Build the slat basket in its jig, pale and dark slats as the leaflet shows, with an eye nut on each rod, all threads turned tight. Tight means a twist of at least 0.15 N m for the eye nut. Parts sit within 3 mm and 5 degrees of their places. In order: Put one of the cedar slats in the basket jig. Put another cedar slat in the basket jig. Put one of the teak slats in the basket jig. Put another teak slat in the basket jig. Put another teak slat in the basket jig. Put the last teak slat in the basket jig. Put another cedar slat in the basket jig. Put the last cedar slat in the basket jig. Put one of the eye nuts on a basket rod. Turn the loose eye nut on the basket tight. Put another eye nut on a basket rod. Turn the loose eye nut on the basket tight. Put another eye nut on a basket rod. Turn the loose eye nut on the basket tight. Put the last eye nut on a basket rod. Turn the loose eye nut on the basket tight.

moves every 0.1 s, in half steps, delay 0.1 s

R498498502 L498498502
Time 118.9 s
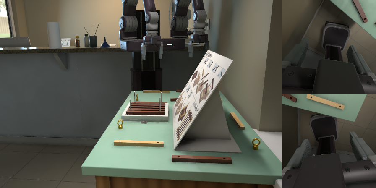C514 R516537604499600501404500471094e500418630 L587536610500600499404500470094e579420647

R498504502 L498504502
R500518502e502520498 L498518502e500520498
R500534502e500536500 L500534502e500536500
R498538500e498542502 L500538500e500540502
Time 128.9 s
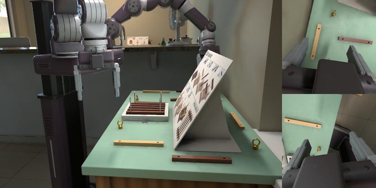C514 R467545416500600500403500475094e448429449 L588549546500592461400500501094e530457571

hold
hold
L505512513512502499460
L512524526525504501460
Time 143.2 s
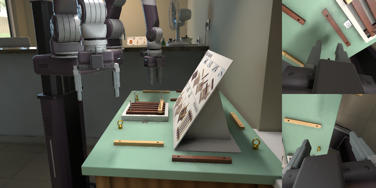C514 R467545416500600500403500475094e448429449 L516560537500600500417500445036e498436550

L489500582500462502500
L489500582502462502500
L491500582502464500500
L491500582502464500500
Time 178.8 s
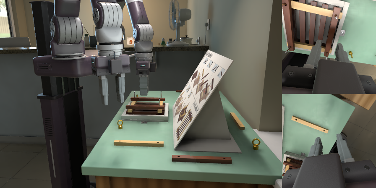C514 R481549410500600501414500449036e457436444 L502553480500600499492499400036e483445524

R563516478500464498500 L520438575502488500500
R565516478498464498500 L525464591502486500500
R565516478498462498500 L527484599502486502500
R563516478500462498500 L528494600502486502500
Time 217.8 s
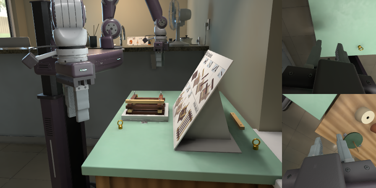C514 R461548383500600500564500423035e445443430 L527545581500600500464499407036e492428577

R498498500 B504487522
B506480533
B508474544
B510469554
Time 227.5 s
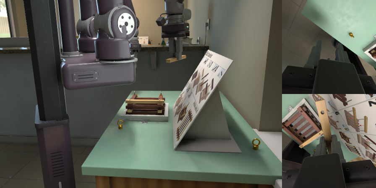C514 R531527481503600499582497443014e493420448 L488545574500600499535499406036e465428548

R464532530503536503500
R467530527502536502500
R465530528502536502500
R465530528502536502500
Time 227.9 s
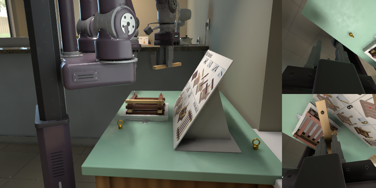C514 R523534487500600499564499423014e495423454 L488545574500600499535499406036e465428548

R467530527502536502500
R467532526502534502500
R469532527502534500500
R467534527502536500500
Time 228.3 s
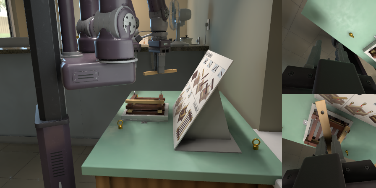C514 R516542494500600499538499407014e496427463 L488545574500600499535499406036e465428548

R467534527502536502500
R465538528502536502500
R465540528502536502500
R465540526502534502500
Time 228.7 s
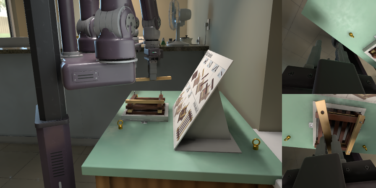C514 R508551501500600499511499401014e495432472 L488545574500600499535499406036e465428548

R468540523502532502500
R473532518502528500500
R481524514502520500500
R489512506500510502500
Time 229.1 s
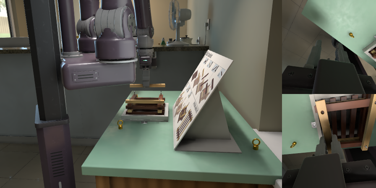C514 R503558505501600500491500400014e494437479 L488545574500600499535499406036e465428548

R496502501500504502500
hold
hold
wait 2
R502500491
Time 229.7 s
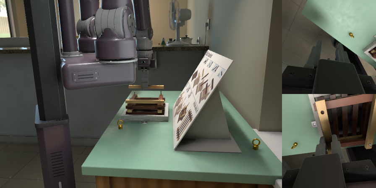C514 R502559506500600500489500401014e494438479 L488545574500600499535499406036e465428548

R503502487
R502500489
hold
hold
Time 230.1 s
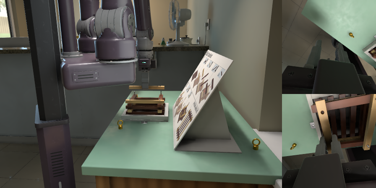C514 R503559504500600500489500401014e494437479 L488545574500600499535499406036e465428548

hold
R500500500
R503500503500502500500
R504502507500504500500
R504502507
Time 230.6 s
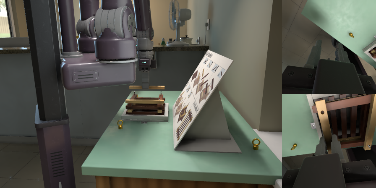C514 R503559505500600500487499401014e495438480 L488545574500600499535499406036e465428548

R502500508
R502500508
R501504504
R502508500
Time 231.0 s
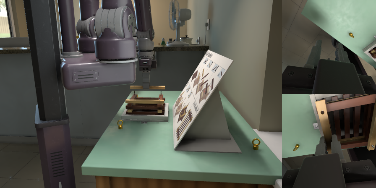C514 R504560507500600499487499401014e495439481 L488545574500600499535499406036e465428548

R500510498
R500510498
R500510498
R500510498
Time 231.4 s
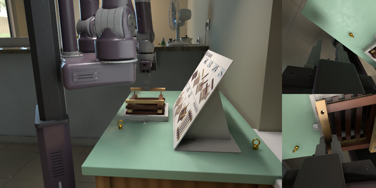C514 R504563507500600499487499401014e496441483 L488545574500600499535499406036e465428548

R500508498
R500508498
R500510498
R500498498
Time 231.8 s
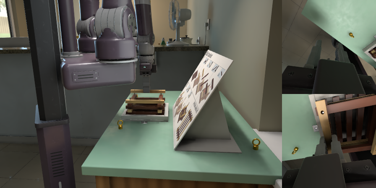C514 R504564507500600500487500401014e496442484 L488545574500600499535499406036e465428548

hold
hold
R499500496
hold
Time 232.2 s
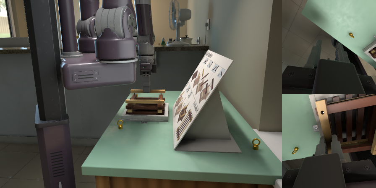C514 R504564507500600500487500401014e496442484 L488545574500600499535499406036e465428548

hold
hold
R500502498
R500506498
R500508498
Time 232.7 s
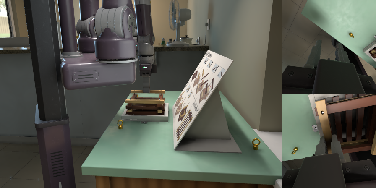C514 R504565507500600500487500401014e496443484 L488545574500600499535499406036e465428548

R500508498
R500508498
R500508498
R500508498
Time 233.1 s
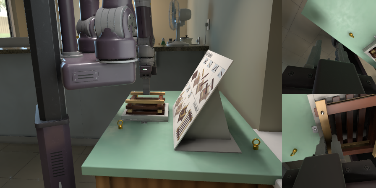C514 R504567507500600499487499401014e497444485 L488545574500600499535499406036e465428548

R500508498
hold
R500498498
hold
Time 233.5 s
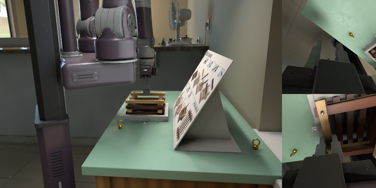C514 R504567507500600500487500401014e497444485 L488545574500600499535499406036e465428548

R500500498
hold
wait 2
R499500496500500500521
hold
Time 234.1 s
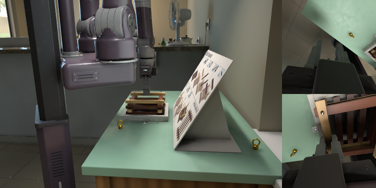C514 R504567507500600500487500401014e497444485 L488545574500600499535499406036e465428548

R500498498
hold
R500494498
R501472496
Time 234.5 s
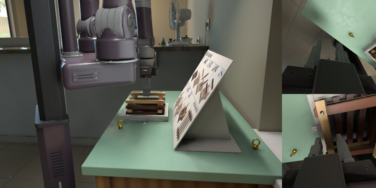C514 R504567507500600500487499401035e497444485 L488545574500600499535499406036e465428548

R503444493
R510426479500494500500
R521422465500488498500
R529434453500478498500
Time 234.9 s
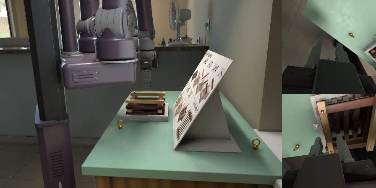C514 R506555505500600500490500400035e495433474 L488545574500600499535499406036e465428548

R534448448497468497500
R537458445497464495500
R541462444497464495500
R541464442497464495500
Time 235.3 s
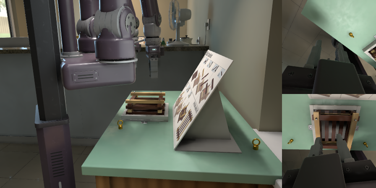C514 R513544493502600500514500401035e494426461 L488545574500600499535499406036e465428548

R540466440497464495500
R540466440495464495500e496474460 Le500500498
R540464440495464495500e496474464 Le499500496
R538464441495464495500
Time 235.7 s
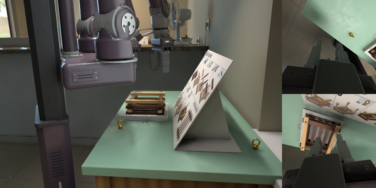C514 R522536481505600500541498409035e493420451 L488545574500600499535499406036e465428548

R538466439494464493500
R540466438494464493500
R540466436493464495500
R538466437493464495500
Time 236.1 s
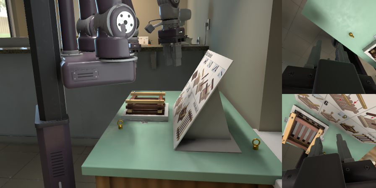C514 R529529470508600500562495421035e490418444 L488545574500600499535499406036e465428548

R540464436492464493500
R537464435492464493500
R537464433493464495500
R537466433491464496500
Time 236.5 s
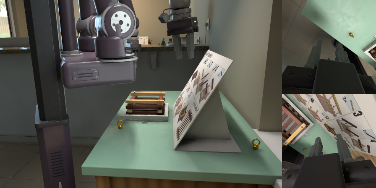C514 R539521454512599500583490445035e484416438 L488545574500600499535499406036e465428548

R539468434491466496500
R543470434491466496500
R543474434491464498500
R549478432491464498500
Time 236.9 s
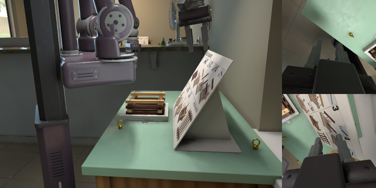C514 R547514440514599499594486469035e485415437 L488545574500600499535499406036e465428548

R557484431492464500500
R562492434492464500500
R566498435491464498500
R566506435492464500500
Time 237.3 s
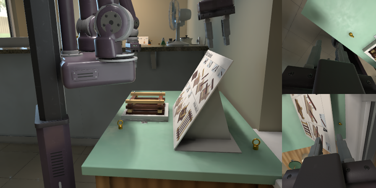C514 R558511428514599499599486493035e493416435 L488545574500600499535499406036e465428547

R565514439492466500500
R564528443492466500500
R559546451494464501500
R549566461495464505500
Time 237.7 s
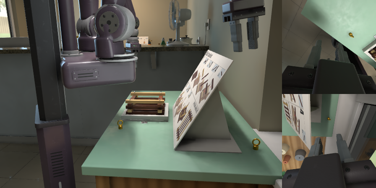C514 R574516413513599499596488524035e513422427 L488545574500600499535499406036e465428547

R537582472496464509500
R525592482496464509500
R514596491498464509500
R504596499498466509500
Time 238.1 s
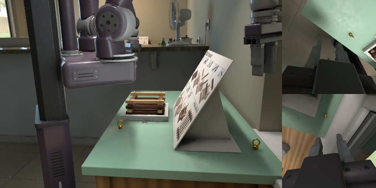C514 R581535408505600500587496550035e529434422 L489545574500600499535499406036e465428547

R495594503498468509500
R491582506499472504500
R491568508500478500500
R491552506500484500500
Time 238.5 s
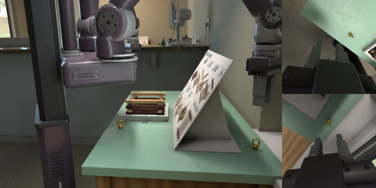C514 R581554408499600500573501568035e538445420 L489545574500600499535499406036e465428547

R493536504500488500500
R495520503500492498500
hold
hold
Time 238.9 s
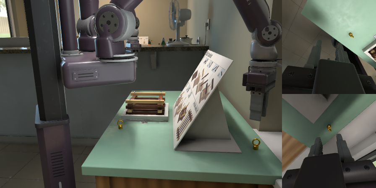C514 R580561409500600500567500574035e540448420 L489545574500600499535500406036e465428547

hold
R500522498500498500500
R502548498500494500500
R502560498500490500500
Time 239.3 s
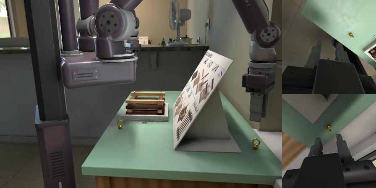C514 R580565409500600500566500575035e542452419 L488545574500600499535499406036e465428547

R500562498500490500500
R500558498500494498500
R498550498
R498540500
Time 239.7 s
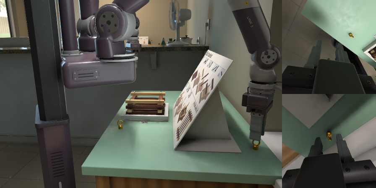C514 R581578409499600500562500579035e547462418 L489545574500600499535499406036e465428547

R498530500
R498514500
hold
hold
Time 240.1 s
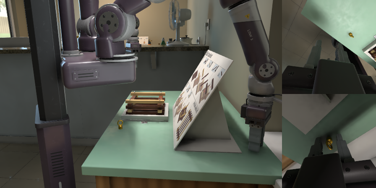C514 R581584409500600500562500579035e548466418 L489545574500600499535500406036e465428547

R498498500
hold
R498484500
R498458500
R496438501
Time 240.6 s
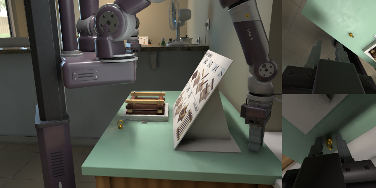C514 R581582409500600500562500579035e547462418 L489545574500600499535500406036e465428547

R496428501
R495428503
R493438504
R491452506
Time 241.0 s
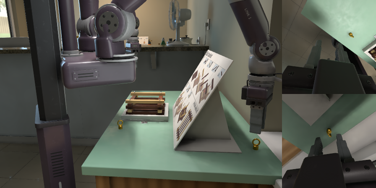C514 R580567409501600500562500578035e541451420 L488545574500600499535500406036e465428547

R488468509
R489482506
hold
R496498501
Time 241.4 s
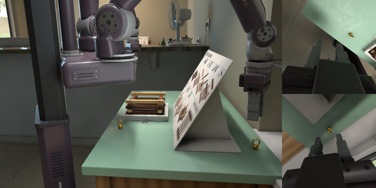C514 R578561410500600500562500578035e539447421 L489545574500600499535499406036e465428547

hold
hold
R503522497
R507548492
R507558492500502500500
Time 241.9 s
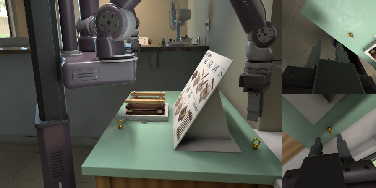C514 R579565410500600500562500579035e542452420 L488545574500600499535499406036e465428547

R507560492
R503560495
R500554498500502498500
R498542500
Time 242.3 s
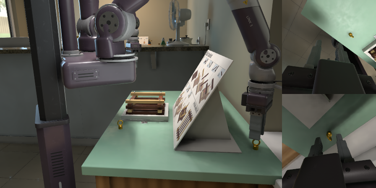C514 R581578409499600500563501578035e547462418 L489545574500600499535499406036e465428547

R498530500
R498516500
hold
hold
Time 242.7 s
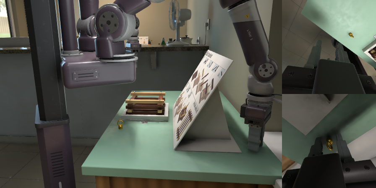C514 R581584409500600500563500577035e548466418 L489545574500600499535499406036e465428547

hold
hold
R498498500500500500464
hold
hold
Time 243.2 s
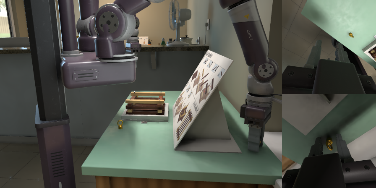C514 R581584409500600500563500577014e548466418 L489545574500600499535500406036e465428547

hold
R498492500
R498468500
R500440498
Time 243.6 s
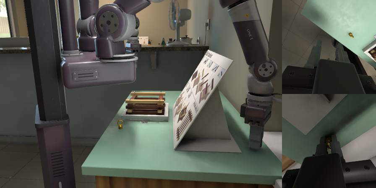C514 R581581409500600500563500577013e547463418 L489545574500600499535500406036e465428547

R500418498
R500404500
R502398500
R504396499
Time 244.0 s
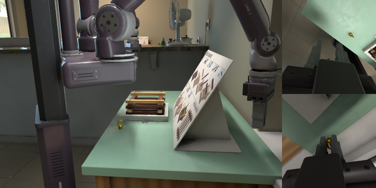C514 R581561409501600500563500577013e540449420 L489545574500600499535500406036e465428547

R504398499500500498500
R500398500501500496500
R495398505500500492500
R490398508498500490500
